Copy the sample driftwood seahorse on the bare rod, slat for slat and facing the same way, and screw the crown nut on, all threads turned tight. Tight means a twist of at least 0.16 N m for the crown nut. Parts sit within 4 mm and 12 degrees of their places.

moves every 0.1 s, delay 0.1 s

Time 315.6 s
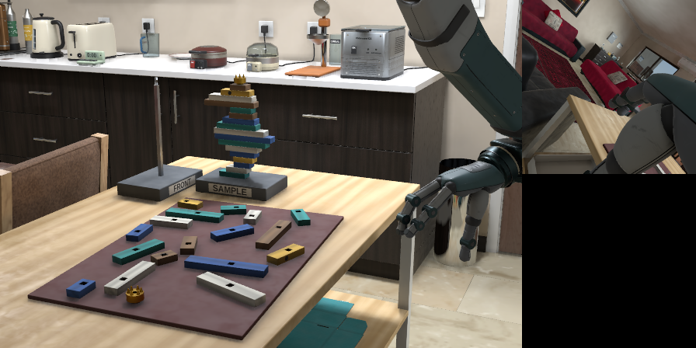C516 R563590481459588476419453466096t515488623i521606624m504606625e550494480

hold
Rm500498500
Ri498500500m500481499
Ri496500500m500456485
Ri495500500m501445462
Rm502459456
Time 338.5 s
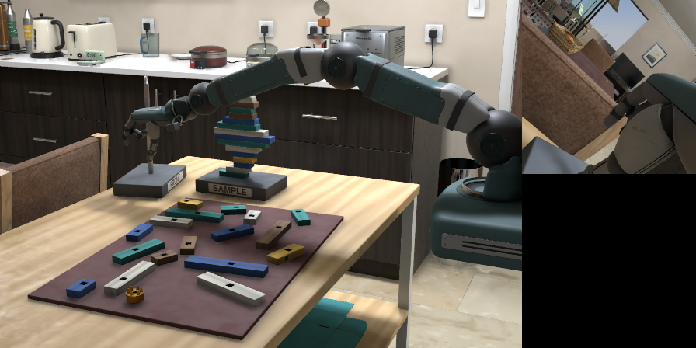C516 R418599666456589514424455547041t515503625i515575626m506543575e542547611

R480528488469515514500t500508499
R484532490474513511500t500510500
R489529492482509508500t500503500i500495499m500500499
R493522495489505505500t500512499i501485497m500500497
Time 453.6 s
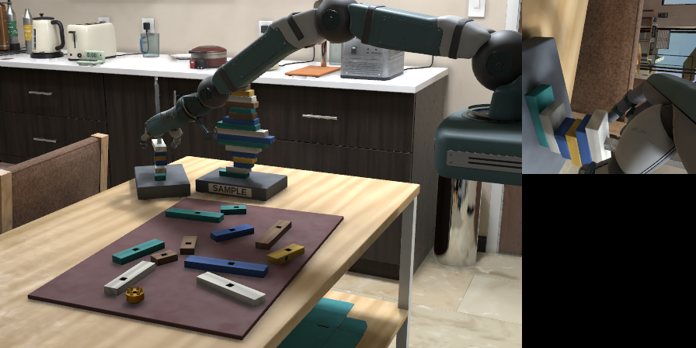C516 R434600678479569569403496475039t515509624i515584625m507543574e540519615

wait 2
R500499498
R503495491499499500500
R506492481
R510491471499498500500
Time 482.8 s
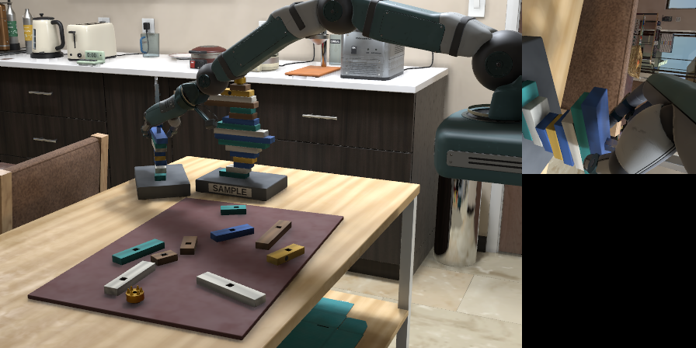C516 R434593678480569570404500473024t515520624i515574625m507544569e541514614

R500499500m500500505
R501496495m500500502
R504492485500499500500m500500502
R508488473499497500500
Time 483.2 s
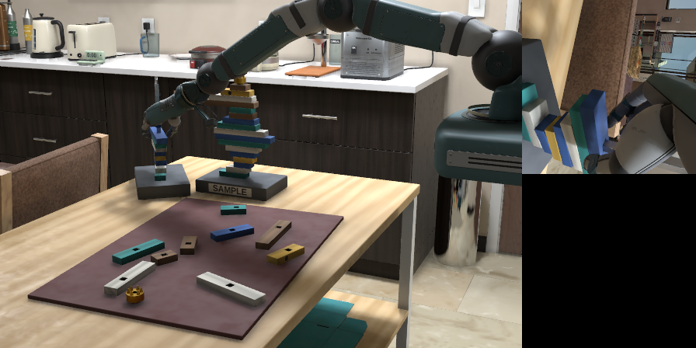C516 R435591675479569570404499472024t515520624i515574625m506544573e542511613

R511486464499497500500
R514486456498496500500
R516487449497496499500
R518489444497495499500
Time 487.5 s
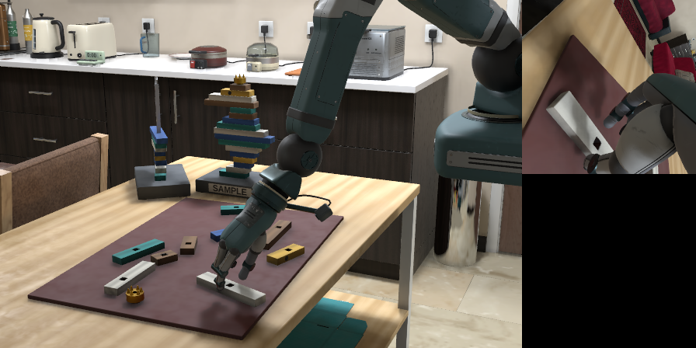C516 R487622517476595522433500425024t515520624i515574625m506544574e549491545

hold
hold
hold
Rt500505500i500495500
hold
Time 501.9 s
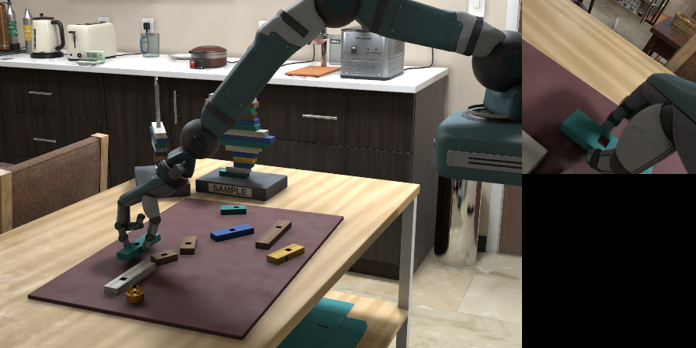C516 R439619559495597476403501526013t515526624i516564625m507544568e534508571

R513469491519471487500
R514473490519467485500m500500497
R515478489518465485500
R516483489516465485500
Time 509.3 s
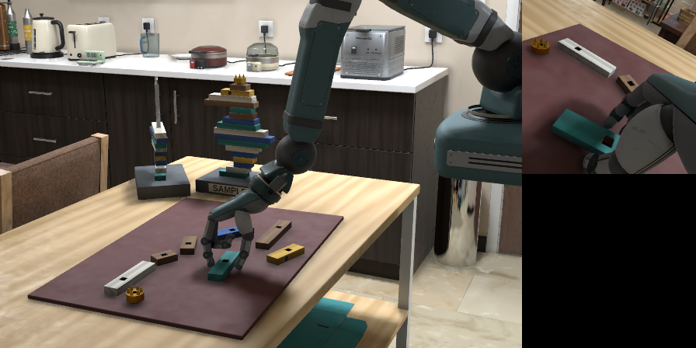C516 R482623544490593465404500526023t515520624i515573626m507543574e543492563

Rt500504500i500494500
hold
Rt500504500i500494500
Rt500504500
Rt500501500i500497499
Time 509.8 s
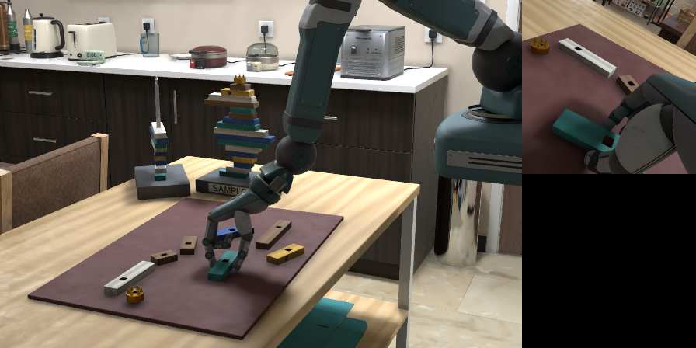C516 R482623544490593465404500526016t515524624i515567626m507543574e543492563

Rt500505499i501493498m500500499
R500500500502498500500t500507499i501491498m500500497
R500499499510489499500t500508498
R499499497518479497500t500508498m500500497
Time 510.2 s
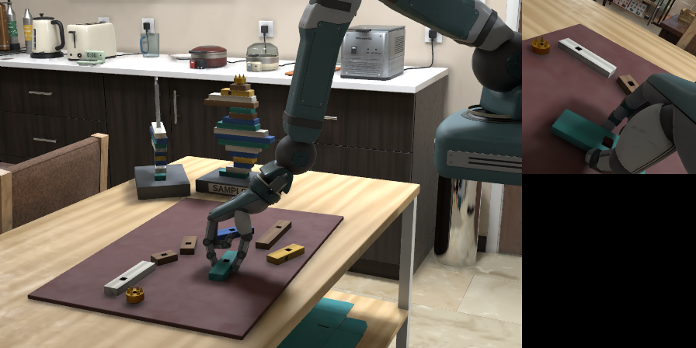C516 R482623544491594466403499525013t515525624i515565625m507543573e543492563

R499499496521473498500t500506499m500500497
R499499496521472500500t500504499i501495499m500500497
R500499496520472502500t500503499i501496499m500500497
R501500496519472504500t500502499i500497499m500500497
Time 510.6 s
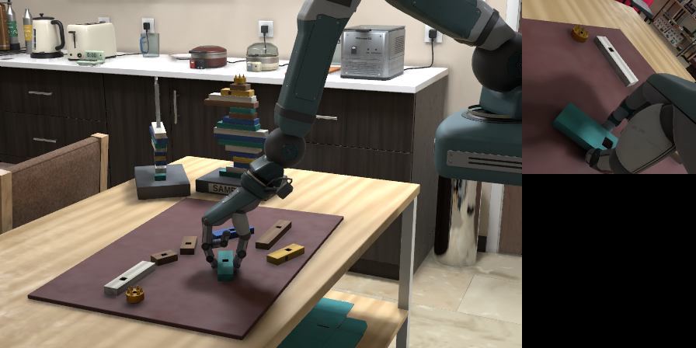C516 R482623543500600497401499483013t515526624i515565625m507543569e544490561

R502500496519472507500t500502500i500498500m500501498
R503501497519472509500t500504500m499501500
R504501497519472512500t501506499i501495499m499500500
R504502497520472516500t501504499i501495498
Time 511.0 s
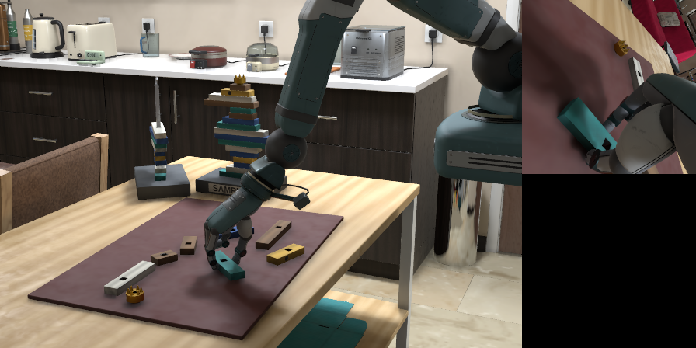C516 R482623543487597520415499448014t515525624i515565626m507544567e545490559

R505503498521472522500i500495499
R506504499521474525500t500503500i500497500m500500501
R504502499514484516500t500506499i500495499
R502501500505495506500t500505500
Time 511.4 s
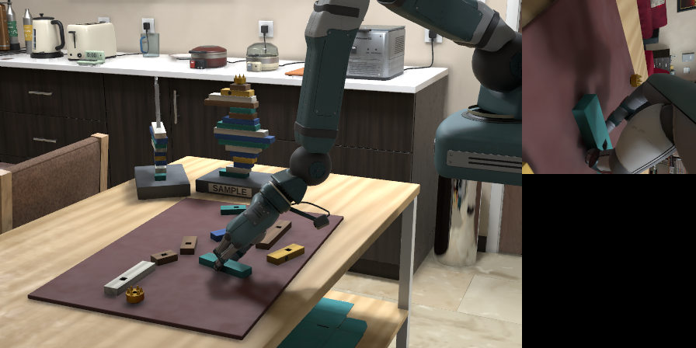C516 R483623543448578535443499418014t516525624i515565626m506544567e543494555

Rt500503500i501496499
R500500501500500500500t500502500m500500501
Ri500498500m500500502
R500498501t500504499i500497499m500500503
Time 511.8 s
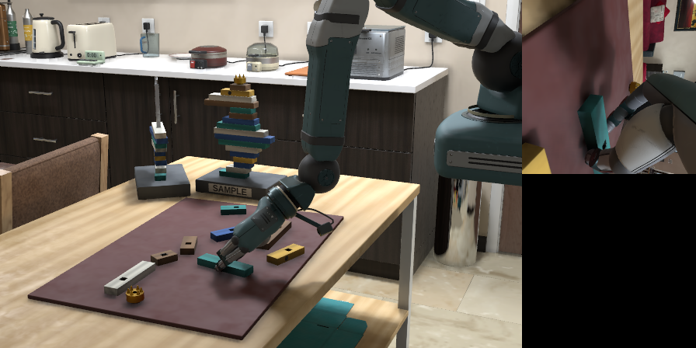C516 R483623543442573536447500415014t516525625i515565625m506544568e542496555

R498490505500501500500t500511497i501490497m500500502
R496480511500503500500t501518495i503483495m500500499
R493472521500505500500t502521494i504479493m500500497
R489468530500507500500i503479493
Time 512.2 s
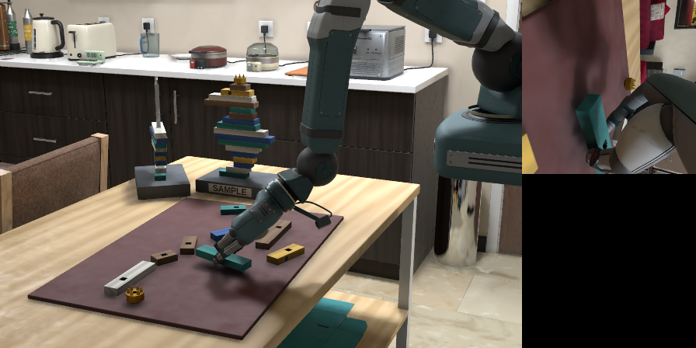C516 R482619545443573537446500416012t515527624i515565625m506543569e544492557

R485465538500509500500m500500497
R484464544500510500500m500500497
R483465548500510500500t502521493
R482466550500510500500
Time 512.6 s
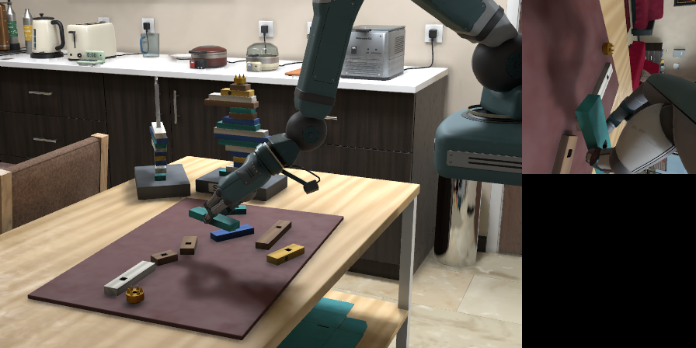C516 R476602563448573544435499424012t515527624i515564625m506543565e552478569

R482467550500510500500m500501498
R482468551500510500500
R482469551500510500500
R481469552500510500500
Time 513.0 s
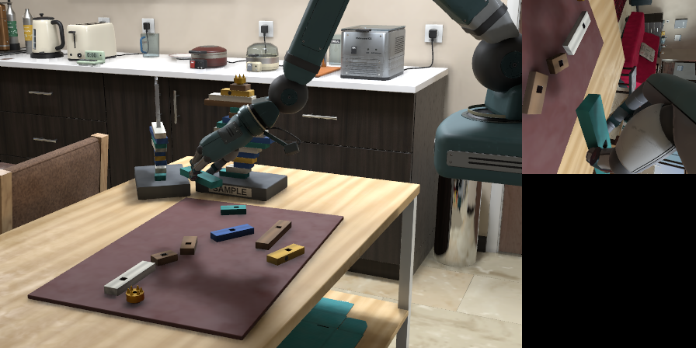C516 R468588584456574551424500435012t516527624i515564625m506544563e559472578

R481470552501509500500
R482471552501509500500
R482471553500509500500
R482472553500509500500
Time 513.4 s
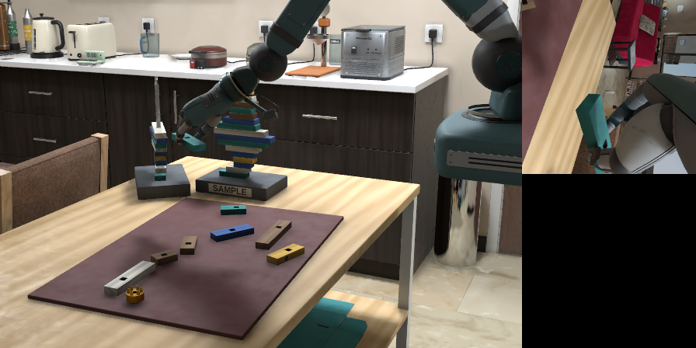C516 R461577603463574557417500445012t516527624i515564625m506544563e561470583

R482473553501508501500
R481473553501508501500
R481474553500508500500
R482475553500507500500
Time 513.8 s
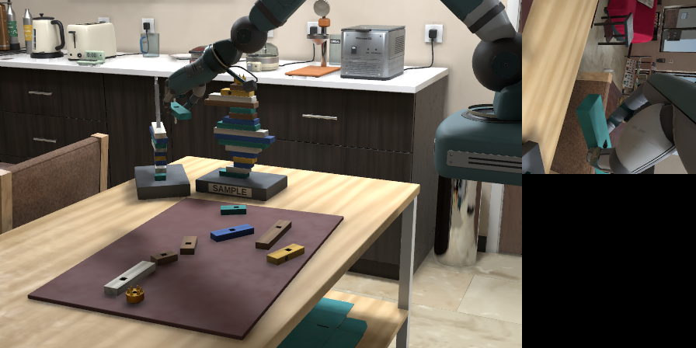C516 R452565626470573561410500456012t516527624i515564625m506544563e561471590

R482475554501507500500
R481476554501507501500
R481479554500507501500
R481481554500506500500
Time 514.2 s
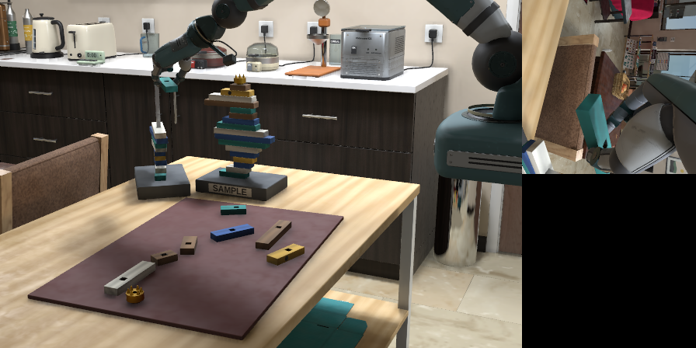C516 R444554649477573564406500466012t516527624i515564625m506544563e557477598

R483485550501505500500
R485491544501505501500
R489500534
R492508523501502501500
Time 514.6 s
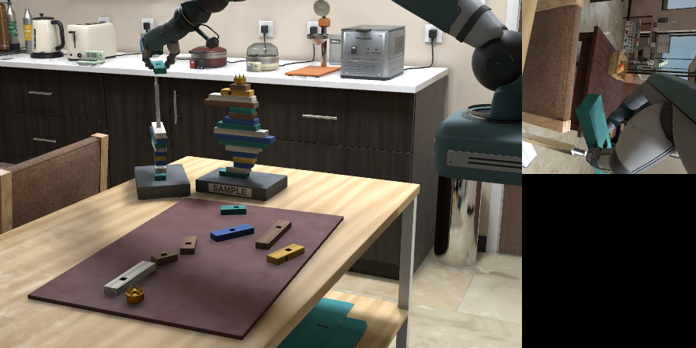C516 R437548671482574565403500474012t516527624i515564625m506544563e550490608

R496507512
hold
hold
hold
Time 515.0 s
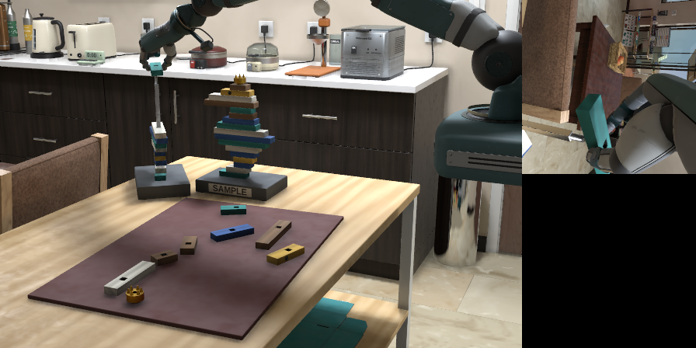C516 R434550677483573566403500476012t516527624i515564625m506544563e548496611

hold
hold
hold
R499500500
hold
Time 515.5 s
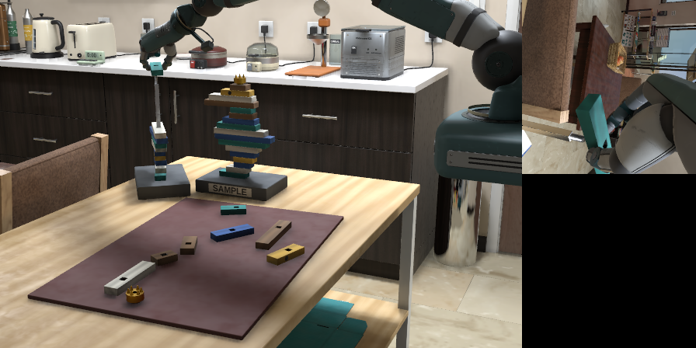C516 R434550677483573566403500476012t516527624i515564625m506544563e548496611

hold
hold
R500502499498501499500
R499505499497501498500
R499509500498501498500
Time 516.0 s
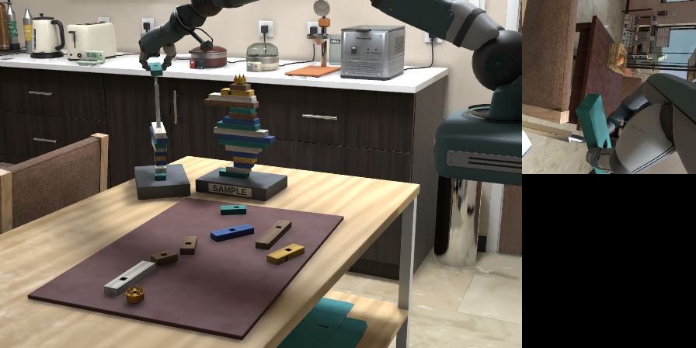C516 R434551677484574565403500476012t516527624i515564625m506544563e547498611

R500512500
R500514500
R500515500
R500514500500500500500
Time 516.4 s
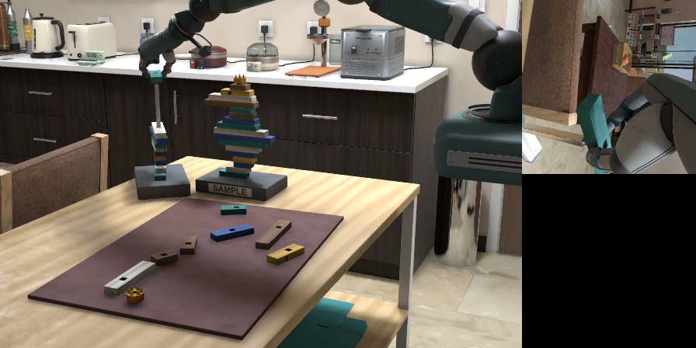C516 R434556677486575564403501477012t516527624i515564625m506544563e546500612

R500512500
R500507500
hold
hold
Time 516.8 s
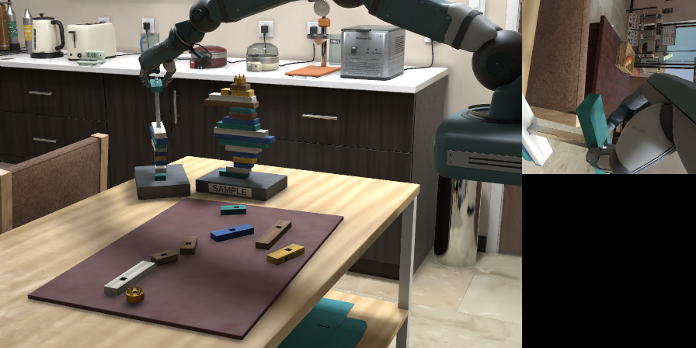C516 R434560677486575564403501477012t516527624i515564625m506544563e546501612

R500523500
R500546500
R499557500
R500551500
